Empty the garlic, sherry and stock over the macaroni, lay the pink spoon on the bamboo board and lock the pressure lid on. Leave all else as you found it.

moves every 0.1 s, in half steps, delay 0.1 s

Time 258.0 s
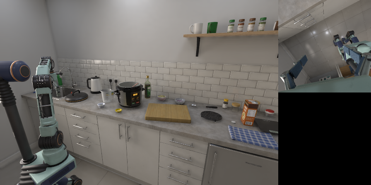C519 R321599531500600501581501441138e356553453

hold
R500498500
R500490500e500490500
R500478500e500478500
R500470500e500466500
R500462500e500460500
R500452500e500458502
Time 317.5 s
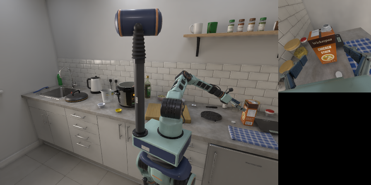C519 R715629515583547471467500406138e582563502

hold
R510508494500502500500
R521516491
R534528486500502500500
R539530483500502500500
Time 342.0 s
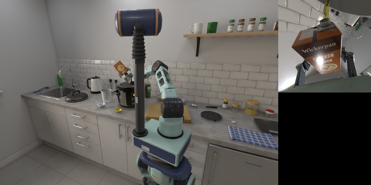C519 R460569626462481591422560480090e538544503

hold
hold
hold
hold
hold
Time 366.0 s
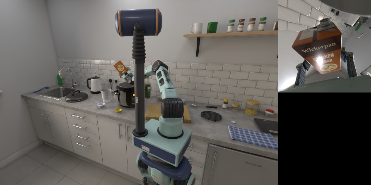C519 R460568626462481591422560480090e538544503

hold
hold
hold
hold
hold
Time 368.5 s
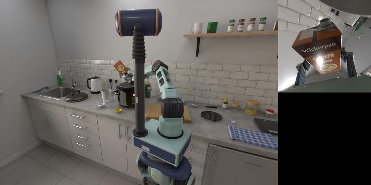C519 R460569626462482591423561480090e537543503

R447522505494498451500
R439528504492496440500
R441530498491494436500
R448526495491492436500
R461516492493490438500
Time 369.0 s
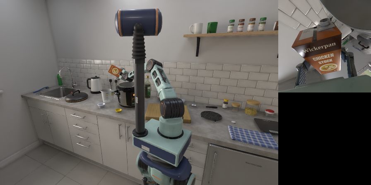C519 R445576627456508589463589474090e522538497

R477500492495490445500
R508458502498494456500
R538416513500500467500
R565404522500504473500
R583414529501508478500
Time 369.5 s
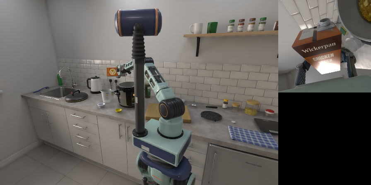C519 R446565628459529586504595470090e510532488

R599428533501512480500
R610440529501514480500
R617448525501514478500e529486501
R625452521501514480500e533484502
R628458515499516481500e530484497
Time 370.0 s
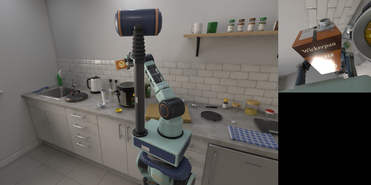C519 R478546636477536591522593469090e516528487

R626466508499516481500e526484494
R625470502499516481500
R630474499497516479500
R629476495497516481500
R629478493496516483500
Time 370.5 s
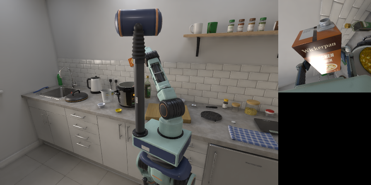C519 R510538636495540592532587464090e524523485

R629482489494516482500
R629484487495518480500
R628486482494518482500
R631488479492518482500
R630490474492518482500
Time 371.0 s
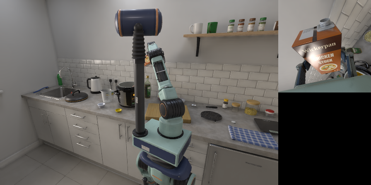C519 R549534632518544588541578453090e531520484

R630494473492518482500
R625496469492518484500
R626498465490518483500
R627500461490520483500
R626502459489520485500
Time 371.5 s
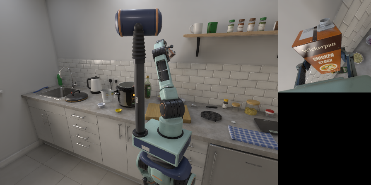C519 R584533623540546579543566439090e537518483

R625504455487520485500
R621506452487518485500
R620510447487520485500
R619510445487520486500
R619514443485520486500
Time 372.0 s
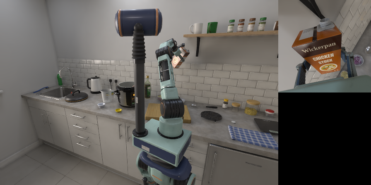C519 R617535609559548565540553425090e543519484

R618516441485520486500
R612518437484520488500
R609520432484520490500
R608522430482520489500
R608526428482520489500
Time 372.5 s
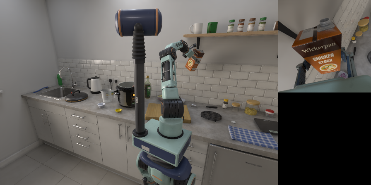C519 R648540591575549545529536411090e550521486

R605528427482520489500
R603532425482520491500
R600534420482522491500
R597538417481522493500
R592542418483520494500
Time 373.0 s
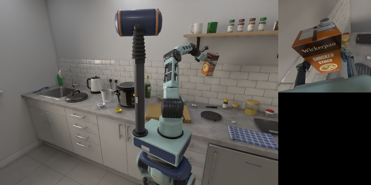C519 R676549570585549521513518403090e559526490

R591544417483520496500
R589550415484520496500
R587554416486520497500
R582558419488520497500
R582562419490520500500
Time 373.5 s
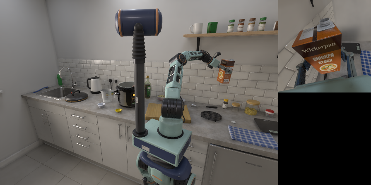C519 R700563547588547498495504400090e570534493

R579568423492518498500
R575574422494518499500
R570578425498516500500
R563584427500516500500
R553592429500516500500
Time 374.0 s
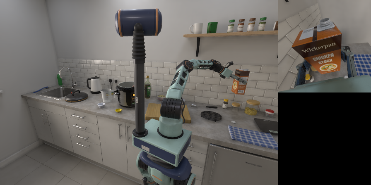C519 R720584527586547481479500402090e584547494

R543600434500516500500
R533608440500514500500
R526614447500512500500
R517618457500510500500
R512616468500508500500
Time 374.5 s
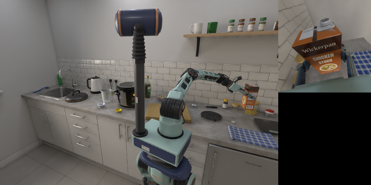C519 R728614511583547470466500406090e591563497

R507606479500506500500
R503590486500504500500
R502564492
R500542498500500500500
R500524500
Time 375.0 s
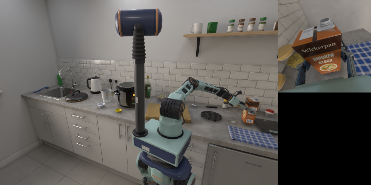C519 R730636508582547467463500407090e595577498

R500512500
R500504500
hold
hold
hold
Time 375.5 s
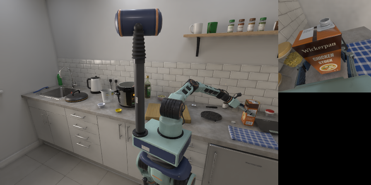C519 R730637508582547468463500407090e595578498

hold
R498502501
hold
R500500500
hold
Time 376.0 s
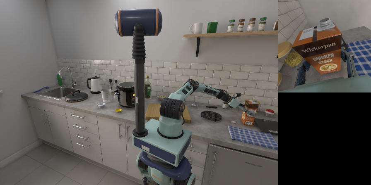C519 R730638508582547468463500407090e595578498

hold
hold
hold
R500500500500500500540
R500500500500500500540
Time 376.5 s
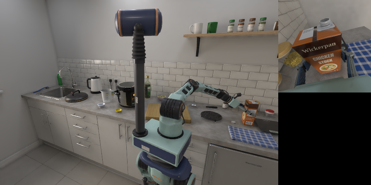C519 R730637508582547468463500407092e595578498

R500500500500500500540
R500500500500500500535
hold
hold
hold
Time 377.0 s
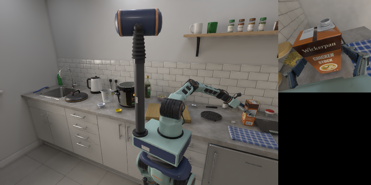C519 R730637508582547468463500407130e595578498

hold
R498500501
R489492503
R479482509
R468472515
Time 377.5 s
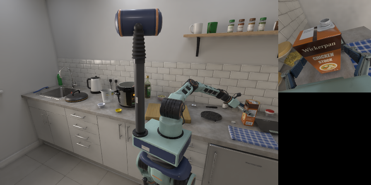C519 R727636509582547468463500407136e592576499

R461464517
R457452516
R457442514
R459428515
R461420515
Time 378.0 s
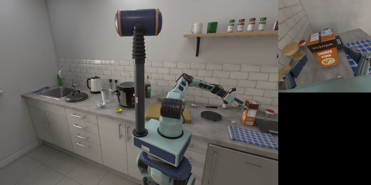C519 R716622513582547468464500407136e581564503

R468428513
R477444509
R488472505
R498492501
hold
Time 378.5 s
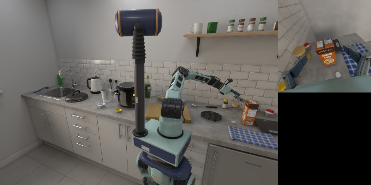C519 R711609515582547468463500407136e575556503

hold
R500500500
hold
R496498499500498502500
R478484497498494510500
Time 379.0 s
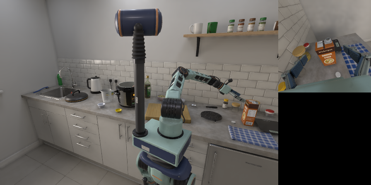C519 R711609515582547468464500407136e575555502

R455466491497486522500
R428444484494478532500
R412434480492470539500
R404430480494466542500
R405428476496466542500
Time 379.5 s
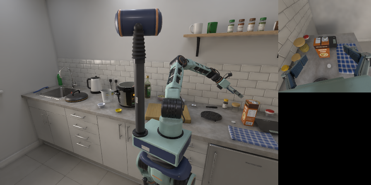C519 R694597512573565480484488402136e566524485

R405426475496464540500
R406426473497460538500
R406426471499458539500
R406426471501458537500
R409426469502458535500
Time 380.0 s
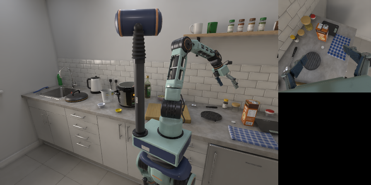C519 R669577504550586502526487404136e561502452

R411428470504458534500
R424438473505464528500
R446452478505472520500
R472476489501484511500
R492494498
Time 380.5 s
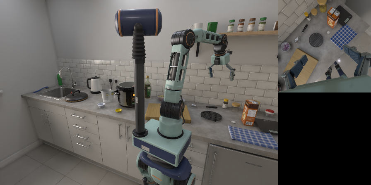C519 R649561497527595518558499419136e556497437

R500500502
hold
hold
B500501500
B499503500
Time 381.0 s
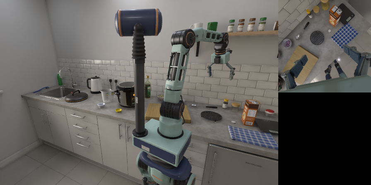C519 R649561497526595518558500419136e556497438

B499505500
B499507500
B498509500
B498510500
B498512500
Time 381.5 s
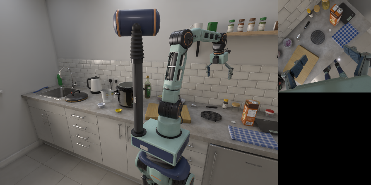C519 R645561499526595518558500418136e553497439

B497514500
B497516500
B497518500
B496520500
B496521500
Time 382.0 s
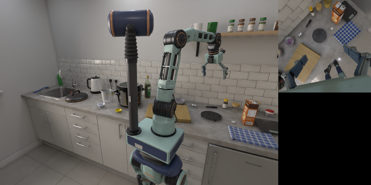C519 R638561503526595518558500418136e544497443

B496523500
B495524500
B495526500
B495528500
B494529500
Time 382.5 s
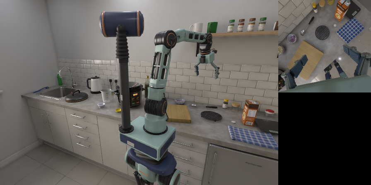C519 R625561508526595518558500418136e532497449

B494530500
B494531500
B494533500
B493534500
B493535500
